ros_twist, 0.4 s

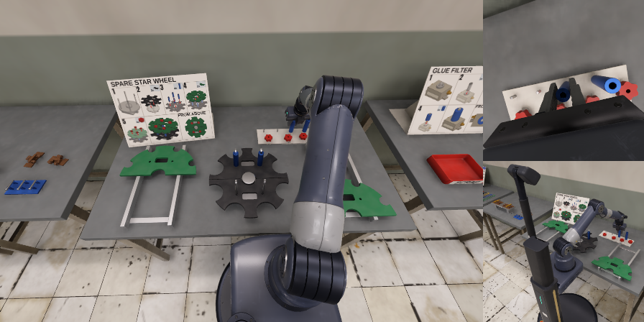R 712 -142 61, 34 2 -94, 3 -100 -1, 25. Base. Head -3 54. Camera 14 149 735, 58 -3 -81, -5 -100 0

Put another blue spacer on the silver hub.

twist: {linear: {x: 0.000, y: 0.000, z: 0.025}, angular: {x: 0.00, y: 0.01, z: 0.00}}
gripper: {position: 0.000}
cmd_vel: {linear: {x: 0.000, y: 0.000}, angular: {z: 0.000}}
head: {pan: 0.00, tilt: 0.00}
